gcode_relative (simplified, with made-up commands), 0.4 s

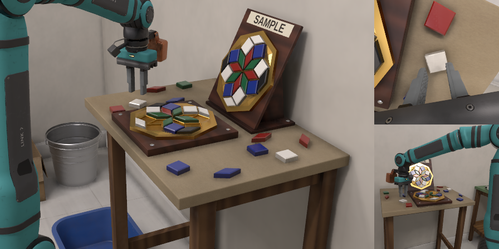R 511 363 54, 0 0 -100, -53 85 0, 31. Camera -67 -995 579, 44 80 -40, 88 -48 1

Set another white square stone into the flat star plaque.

G91 G1 X0.2 Y0.3 Z-8.5 A0.0 B0.0 C0.0 S43.7
